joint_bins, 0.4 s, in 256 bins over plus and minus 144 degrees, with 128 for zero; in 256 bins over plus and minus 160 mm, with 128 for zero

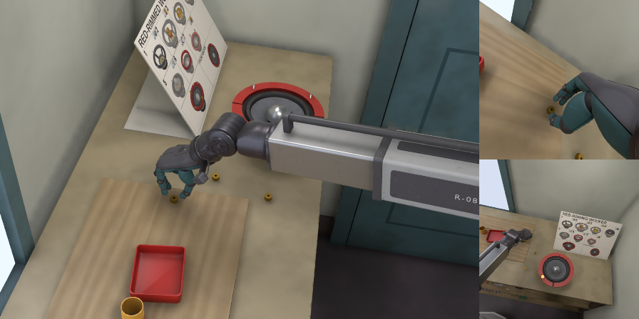R joints 3 78 179 1 -41 -2, 805 -22 47, 0 0 -100, 100 -3 0, 26, tips 14 27 122, 24 67 123, 6 68 123, -9 31 78, -18 32 70. Torso joints 703. Base. Camera 383 818 1059, 23 -68 -70, -92 -37 7

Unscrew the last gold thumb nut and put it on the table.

128 134 117 126 122 131 71 128 128 128 128 128 128 128 128 128 128 128 128 128 128 128 128 128 128 128
